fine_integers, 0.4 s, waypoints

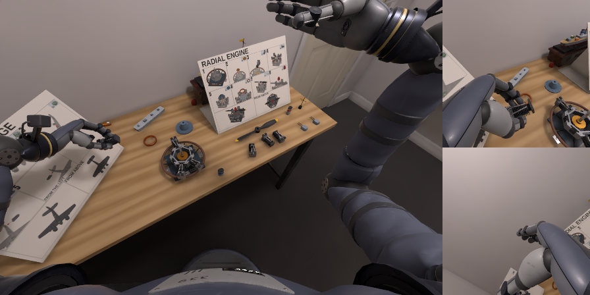R 454 -98 531, -11 99 5, 99 11 5, 96, tips 15 -12 123, 21 106 124, 4 106 125, -13 107 122, -28 104 102. L 458 341 190, 21 -56 -80, -95 -32 -2, 19, tips 14 -29 124, 23 -63 125, 6 -64 125, -10 -43 56, -22 -42 51. Base. Head 0 54. Camera 123 0 625, 58 0 -81, 0 -100 0
45400,-9822,53068,-10684,-12556,-11809,9600,1494,-1206,12306,2112,10566,12424,394,10633,12532,-1255,10669,12163,-2815,10436,10223,45792,34079,19016,21806,-15741,7414,1937,1442,-2920,12408,2320,-6345,12527,626,-6368,12526,-1023,-4325,5587,-2207,-4200,5090,0,0,0,1,9504

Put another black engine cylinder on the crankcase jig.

45394,-9833,53071,-10674,-12558,-11808,9600,1492,-1200,12307,2113,10562,12425,393,10631,12533,-1256,10666,12164,-2815,10434,10224,49867,23059,11624,18986,-20465,4140,410,1675,-5403,11516,2164,-5165,12128,524,-5164,12017,-1077,-4281,5549,-2156,-4173,5132,2,0,-2,25,9506
